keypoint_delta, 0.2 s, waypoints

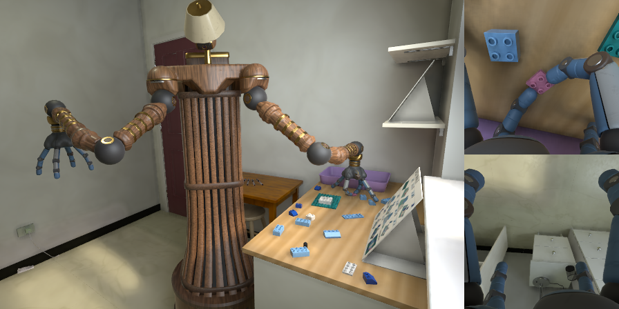R -800 279 1190, 0 100 0, 26 0 -97, 195, tips 0 -110 179, 109 0 179, 0 109 179, -109 0 179. L 698 563 1463, 0 100 0, -86 0 -51, 27, tips 0 23 163, 142 0 161, 0 -24 163, -142 0 161. Base. Camera 566, -1 20 98, 100 4 0

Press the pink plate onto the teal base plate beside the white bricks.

R500500500500500500500500500 L500500500514500508486500492t500497498i497500502m500505496r503500502 B500500500
